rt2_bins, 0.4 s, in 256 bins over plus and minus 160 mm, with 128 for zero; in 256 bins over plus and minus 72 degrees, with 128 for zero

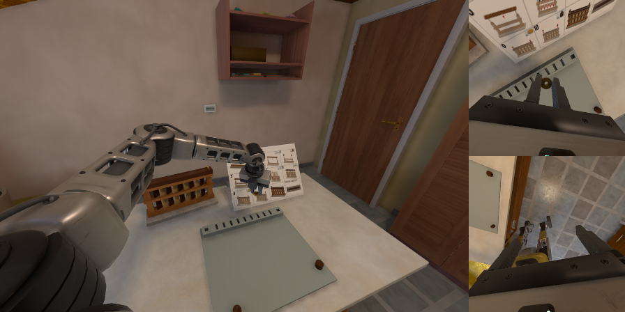R 320 -220 411, 0 0 -100, 0 -100 0, 110. L 580 319 177, 33 9 -94, 27 -96 0, 21. Base. Head 39 25. Camera 112 58 583, 70 57 -42, 63 -78 0

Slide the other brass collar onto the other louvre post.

0 128 128 128 128 128 128 0 120 199 157 128 128 140 217 128 128 128 128 128
